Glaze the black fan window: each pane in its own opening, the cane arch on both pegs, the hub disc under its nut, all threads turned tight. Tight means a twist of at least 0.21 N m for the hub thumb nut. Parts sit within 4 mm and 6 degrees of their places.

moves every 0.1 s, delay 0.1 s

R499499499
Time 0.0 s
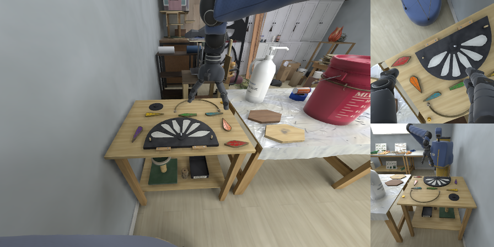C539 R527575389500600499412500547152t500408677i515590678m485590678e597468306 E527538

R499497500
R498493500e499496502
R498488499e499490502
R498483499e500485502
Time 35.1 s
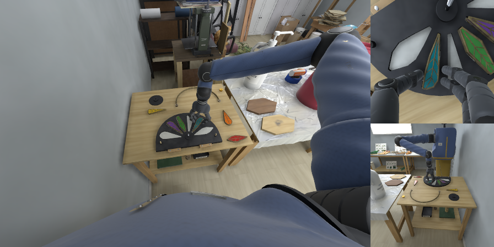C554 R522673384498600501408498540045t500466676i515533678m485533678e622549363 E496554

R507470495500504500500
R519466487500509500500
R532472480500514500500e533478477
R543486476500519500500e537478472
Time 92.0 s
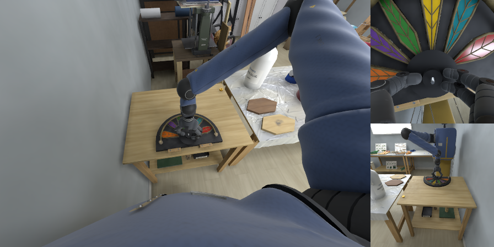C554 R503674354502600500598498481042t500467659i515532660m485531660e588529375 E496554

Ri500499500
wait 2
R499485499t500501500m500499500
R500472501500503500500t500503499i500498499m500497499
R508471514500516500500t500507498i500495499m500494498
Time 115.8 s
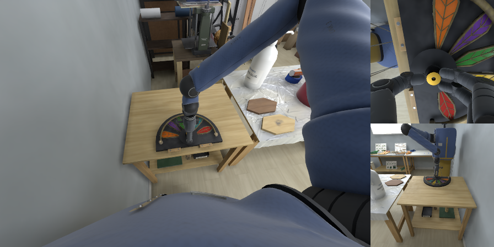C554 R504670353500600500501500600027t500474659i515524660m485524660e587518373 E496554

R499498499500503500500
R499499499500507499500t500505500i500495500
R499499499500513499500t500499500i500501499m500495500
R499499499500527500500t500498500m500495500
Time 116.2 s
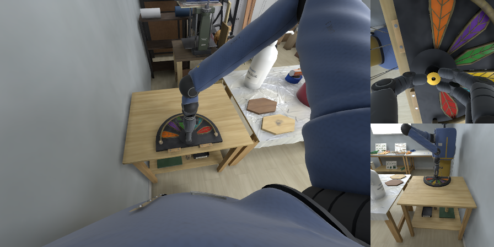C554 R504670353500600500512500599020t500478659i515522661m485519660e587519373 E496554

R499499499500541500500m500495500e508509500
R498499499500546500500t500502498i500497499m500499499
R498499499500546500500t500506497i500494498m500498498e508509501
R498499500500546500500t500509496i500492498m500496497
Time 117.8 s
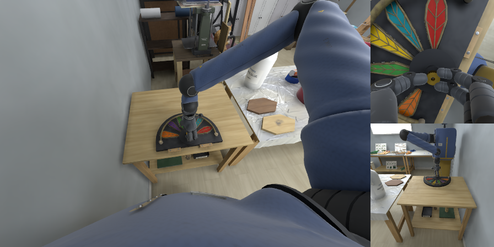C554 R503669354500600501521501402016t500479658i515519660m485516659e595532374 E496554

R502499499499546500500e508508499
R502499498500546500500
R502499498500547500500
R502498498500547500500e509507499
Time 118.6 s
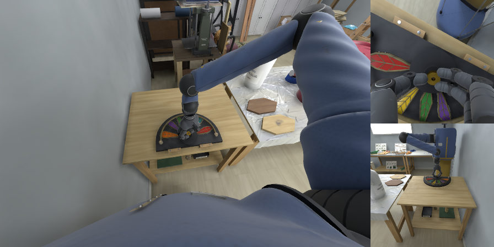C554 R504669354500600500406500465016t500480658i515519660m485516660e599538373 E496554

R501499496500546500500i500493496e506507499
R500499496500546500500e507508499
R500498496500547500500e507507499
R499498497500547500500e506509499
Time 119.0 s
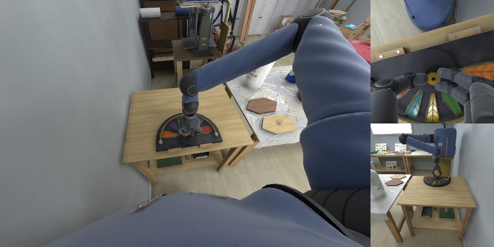C554 R504670354500600500406500535016t500480658i515519660m485516660e600542373 E496554

R499498497500546500500e506507499
R499498497500543500500
R499499497500534500500
R499498498500523500500
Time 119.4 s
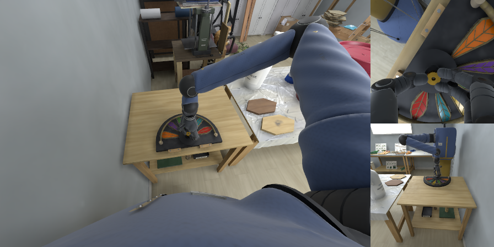C554 R504671353500600500445501584015t500480658i515519660m485516659e601546373 E496554

R499498498501512500500
hold
hold
R499498498500498500500t500505498m500495498
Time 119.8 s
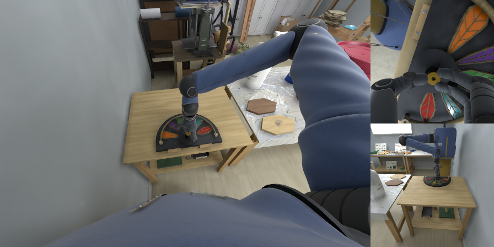C554 R504671353500600500454500589015t500480658i515519660m485516660e601547373 E496554

R499498498500497500500t500502499i500497498m500498499
R499498498500493500500t500499500i500501500m500501500
R499498498500486500500t500498500i500502500m500502500
R499498499500472500500t500497500i500502500m500503500
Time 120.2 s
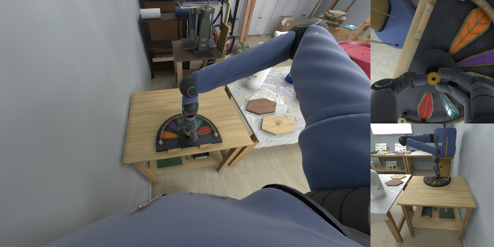C554 R504671353500600500445500583019t500478658i515521660m485518660e601547373 E496554

R499499499500459500500t500496500i500503500m500504500e502495499
R499499499500453500500
R499498499501453500500m500503500e498492500
R499498499501453500500i500500499
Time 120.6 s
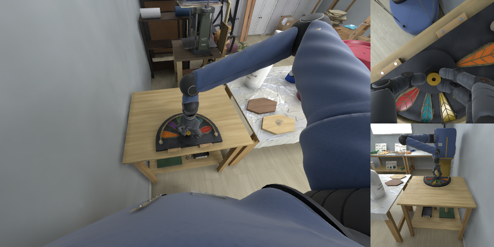C554 R504671353500600500405500531026t500475658i515524660m485522660e600543373 E496554

R500499500500453500500i500499500
R500500500500454499500m500502500e501497499
R500498500501454500500i500500501
R499498499500453500500e499491500
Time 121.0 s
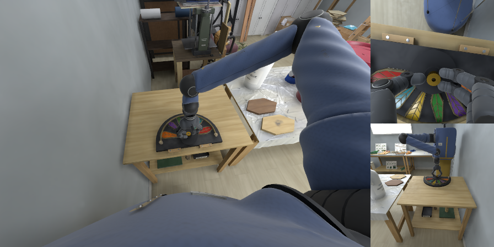C554 R504670354500600500408500461027t500474658i515523660m485524660e600540373 E496554

R498498500500453500500
R498500500501454499500
R499501499501454500500e499496499
R499498500500453500500
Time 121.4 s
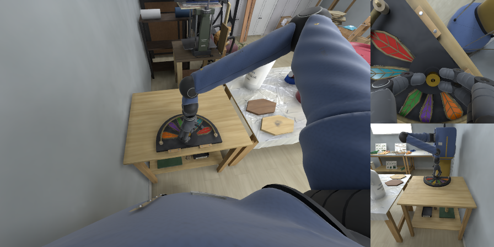C554 R504672354500600500456500410027t500474658i515524660m485524660e598538374 E496554

R499498499500453500500
R498498499500454500500e498493500
R498499499500454500500
R498499499501453500500
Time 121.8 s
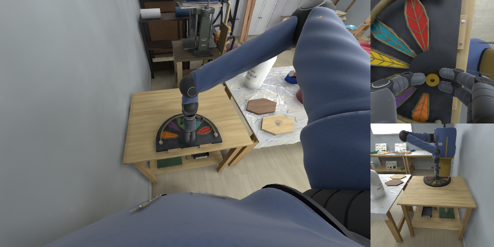C554 R503672354500600500525500403027t500474658i515524660m485524660e596535374 E496554

R499499499501453500500e498493499
R499498499500454500500
R499498498500454500500
R499499498500453500500e497492500
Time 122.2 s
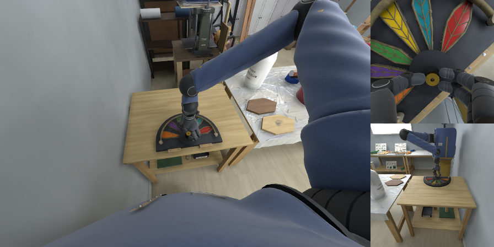C554 R503671354500600500582500443027t500474658i515524660m485524660e594531374 E496554

R499499498500453500500
R499498498501454500500
R499499498501454500500e497494499
R500499499500453500500
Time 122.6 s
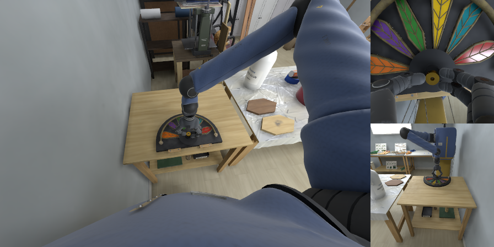C554 R503671354500600500599500511027t500474658i515524660m485524660e591527374 E496554

R500499498500453500500
R499498499500454500500e497492499
R499499499500454500500
R500499499501453500500
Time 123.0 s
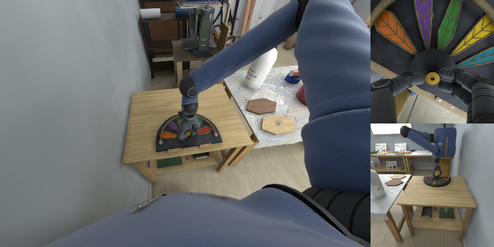C554 R503671353500600500568500574027t500474658i515524660m485524660e590524374 E496554

R500499498501453500500e497492499
R500498498500457499500
R500498499500466499500
R499499499500477500500
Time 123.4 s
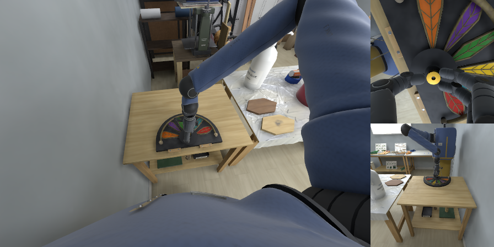C554 R504671353500600500511500599027t500474658i515524661m485524660e587520374 E496554

R499499499500489500500
R499499499500497500500
hold
hold
R499499499500501500500t500505500i500494499m500495500
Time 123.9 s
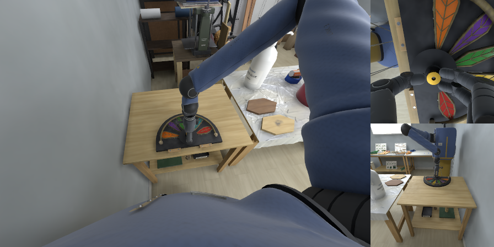C554 R504671353500600500500500600027t500474658i515524661m485524660e587520373 E496554

R499499499500503500500
R499499499500507500500t500505500i500495500m500495500
R499499499500514500500t500503500i500501500m500495500e503502500
R499499499500528500500t500498500m500495500
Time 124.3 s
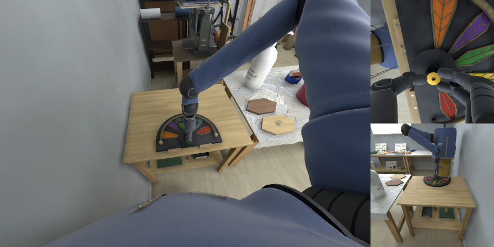C554 R504671353500600500509500600019t500479659i515520660m485519660e587521373 E496554

R499499500500540500500t500499499i500498499m500500499
R499499500500546500500t500503498i500495498m500498498e507509500
R499499499500547500500t500507496i500492497m500496497
R499499499500546500500t500509496m500494497
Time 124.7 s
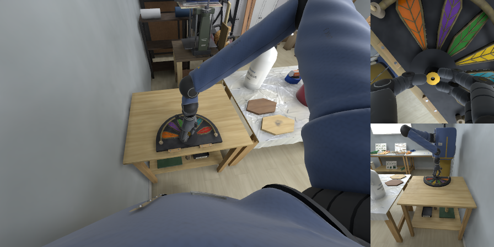C554 R503671353500600500564500577019t500477658i515520660m485518659e590524374 E496554

R499499499500546500500e507509500
R499499500500547500500i500493497
R499499500500547500500
R499498500500547500500m500494498e507508499
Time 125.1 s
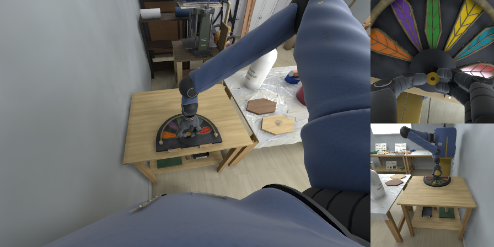C554 R503672353500600500599500516017t500478658i515519660m485517659e592529374 E496554

R500499500500547500500
R500499500500547500500
R500498501500546500500e507508499
R501499501500546500500
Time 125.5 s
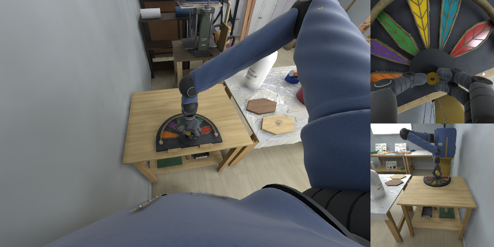C554 R503671354500600500585500447017t500478658i515519660m485517659e594531374 E496554

R501499500500547500500e507507499
R501499500500547500500
R501499500500547500500
R502498500500547500500e507508498
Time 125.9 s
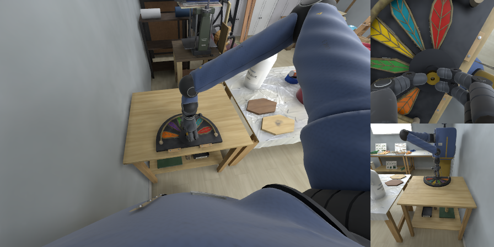C554 R503671354500600500530500405017t500478658i515519660m485517660e596535374 E496554

R502499500500546499500
R502499499500546499500
R502499499500547500500e507507499
R502499498500547500500
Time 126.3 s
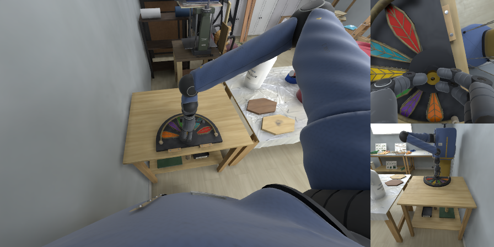C554 R504671354500600500460500408017t500478658i515519660m485517660e598538374 E496554

R502499498500547500500
R502499498500547500500e507507498
R502499497500546499500
R501498497500546499500
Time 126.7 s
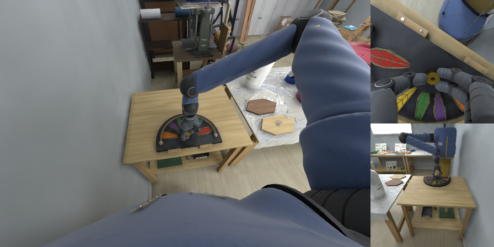C554 R504672354500600500410500457017t500479658i515519660m485518660e599541373 E496554

R501499497500547500500e508510498
R501499497500547500500
R501498497500546500500e503505499
R500498497499546500500
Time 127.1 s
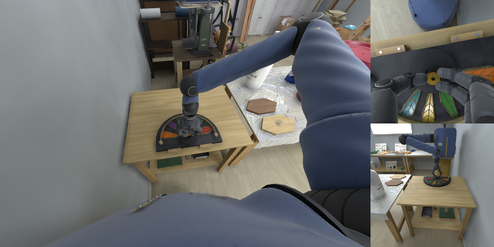C554 R504671354500600500404500527017t500479658i515520660m485518660e600544373 E496554

R499499497499547500500
R499498497500544500500e503506499
R499498497500534500500
R499499498500523500500
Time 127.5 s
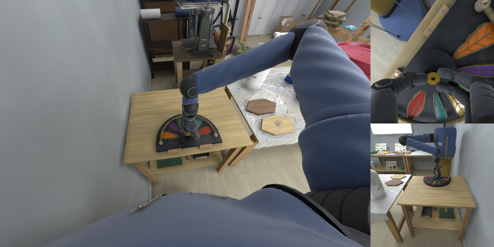C554 R504672353500600500441500581017t500479658i515520661m485518660e601547373 E496554

R499498498500512500500
hold
Rt500506497
Rt500507496m500492496
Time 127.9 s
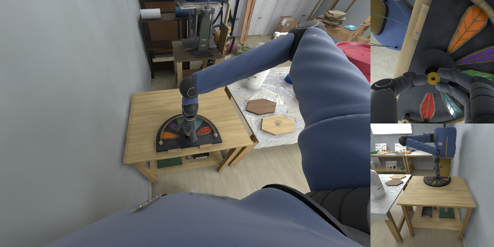C554 R504672353500600500455500589017t500479658i515520661m485518660e601548373 E496554

Rt500505498i500495498m500495498
R499498498500498500500t500501500i500499500m500499500
R499498498500496500500t500499500i500501500m500501500
R499499498499491500500t500497500i500502500m500503500
R499499499500483500500t500496499i500503499m500504499
R500499499500470500500i500503500m500504500e500495499
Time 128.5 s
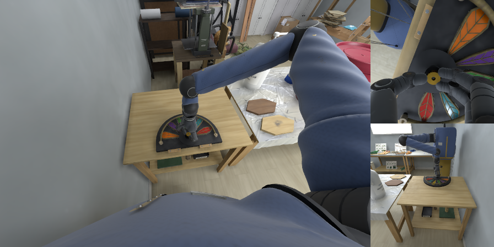C554 R504672353500600500446500584021t500477659i515522661m485520660e601548373 E496554

R500499499500458500500i500503500m500504500
R500498500500454500500t500499500i500501500
R499498500501454500500e500495499
R499499500501453500500
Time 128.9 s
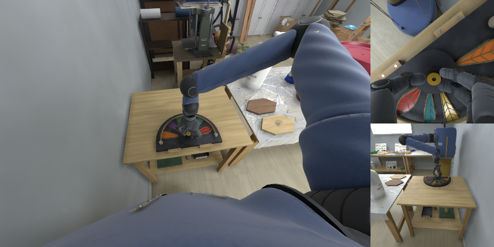C554 R504671354500600500407500537027t500475658i515525661m485524660e601544373 E496554

R499499499500453499500e499494500
R500498500500454499500
R499499500500454500500e499492500
R499499500500453500500
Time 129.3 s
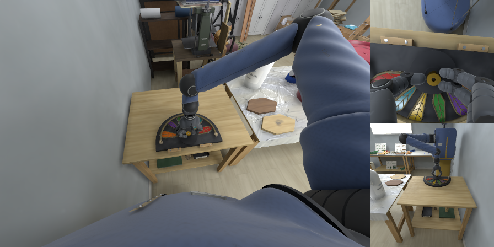C554 R504670354500600500406500467028t500474658i515524661m485524660e599540373 E496554

R499499500501453500500
R499500499501454500500e499497499
R498498500500454500500
R498498499500453500500e498494499
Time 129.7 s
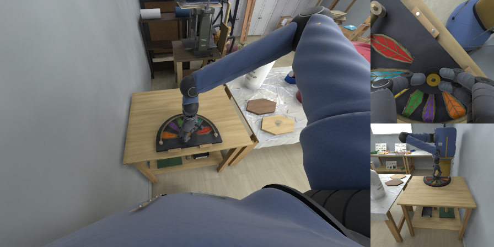C554 R504671354500600500451500413028t500474658i515524661m485524660e598538373 E496554

R498498499500453500500
R499499499500454499500e496493501
R499499499501454500500
R498499499501453500500e499493500
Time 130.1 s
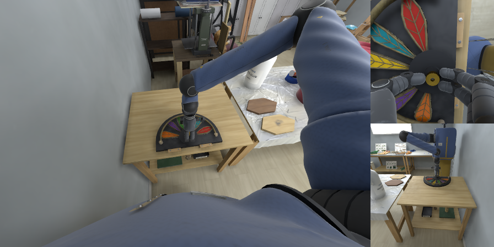C554 R504671354500600500520500402028t500474658i515524661m485524660e596535374 E496554

R499500498500454500500
R499498499500454500500e499492499
R499498499500453500500
R498499498500453500500
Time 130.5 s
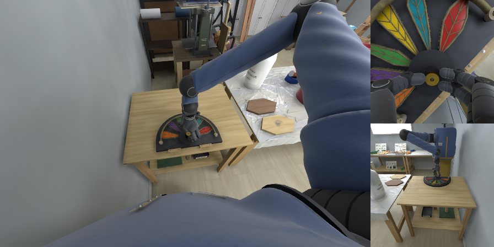C554 R503671354500600500579500439028t500474658i515524661m485524660e594531374 E496554

R499499498500454500500e497493499
R499498499501454500500
R499498499501454500500
R500499498500453500500e498493499
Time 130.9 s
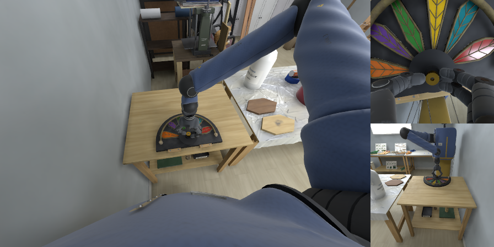C554 R503671354500600500600500505028t500474658i515524661m485524660e592527374 E496554

R500499498500453500500
R499499498500454500500
R500499498500454500500e497493499
R500499499500453500500
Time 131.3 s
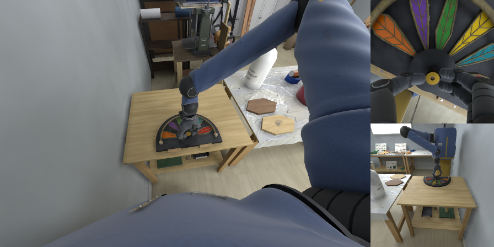C554 R503671353500600500572500569028t500474658i515524661m485524660e589524374 E496554

R499498499500453500500
R500499499500458500500
R500499499501468500500e498494499
R500499499501480500500
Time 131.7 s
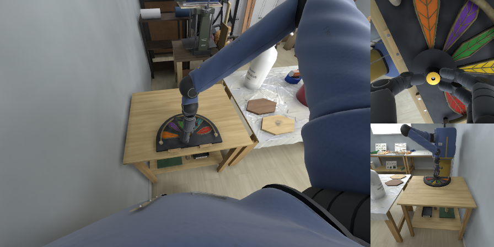C554 R504672353500600500514500599028t500474658i515524661m485524660e588521374 E496554

R499498499500491500500
hold
hold
R499499499500501500500t500504501i500496500m500496500
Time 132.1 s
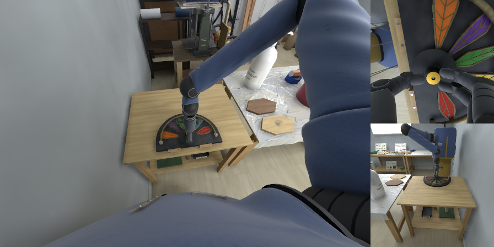C554 R504671353500600500501500600028t500474658i515524661m485524660e587520373 E496554

R499499499500503500500t500506501i500494500m500495500
R499499499500507499500t500505500i500494499m500495500
R499499499500514499500t500499500i500494499m500495500
R498499499500528500500i500499499m500495500
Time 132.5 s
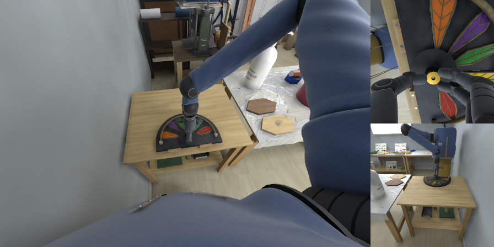C554 R504671353500600500509500600019t500478659i515520661m485520660e587521374 E496554

R499499499500540500500m500495500e508508500
R500499499500546500500t500501499i500498499m500499499
R499499499500547500500t500505498i500495498m500497498
R498499499501547500500t500508496i500493497m500495497e507509501
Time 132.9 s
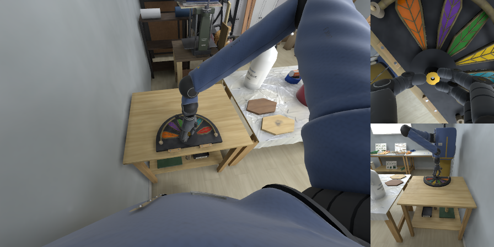C554 R504671353500600499564500577019t500476659i515519660m485517660e590525374 E496554

R499499499501546500500t500509496i500492497m500494497
R499498499500546500500t500509496i500492497m500493497e506507499
R499498500500547500500
R499498500500547500500
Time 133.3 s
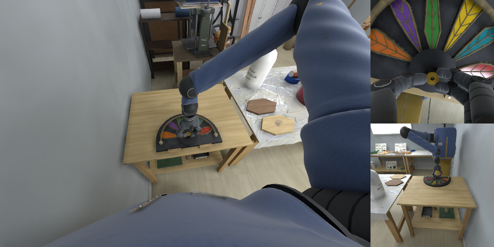C554 R503671353500600500599500516017t500478658i515518660m485516660e592528374 E496554

R499498500500547500500e508509500
R500498500500547500500
R500498501500546500500e508508499
R500498501500546500500
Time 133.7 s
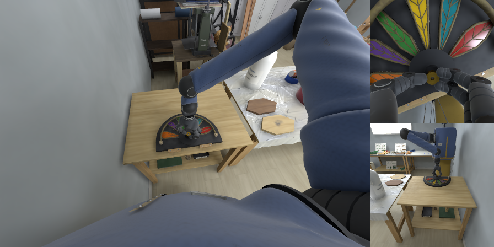C554 R503672354500600500585500447017t500478659i515518661m485516660e594532374 E496554

R501498501500547500500e508508498
R501498500500547500500
R501498500501547500500e508507499
R502498500501547500500
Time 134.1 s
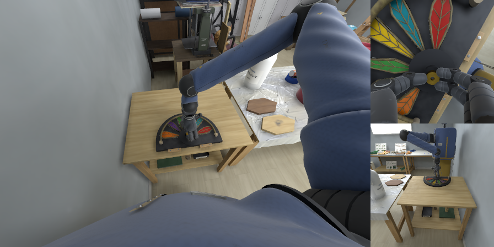C554 R503671354500600500530500405017t500478659i515518661m485516660e596534374 E496554

R502498500500547500500
R502498500500547500500e508507498
R502498499500547500500i500492495
R502498499500546500500e506508498
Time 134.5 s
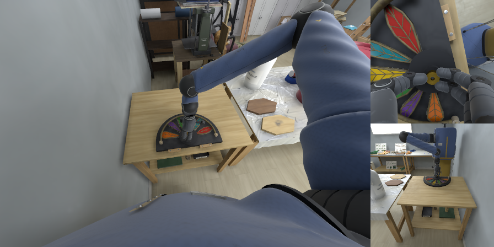C554 R503671354500600500459500409017t500478659i515518661m485517661e598538373 E496554

R502498498500546500500
R502498498500547500500e505505499
R502498498500547499500
R501498497500546499500
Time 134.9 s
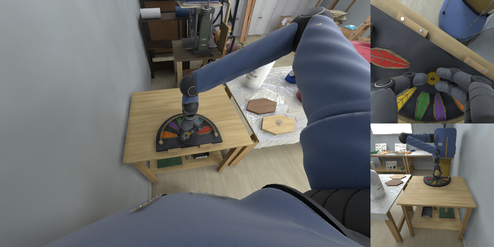C554 R504672354500600500409500458017t500479659i515519661m485517661e599542373 E496554

R501498497500546500500e507508498
R501498497500547500500
R501498497499547500500
R500498497499546500500e507508498
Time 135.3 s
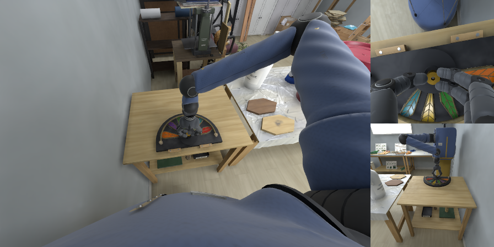C554 R504671354500600500404500527016t500479659i515519661m485517661e601545373 E496554

R500498497500546500500
R500498497500544500500e503504499
R499498497500535500500
R499498498500523500500
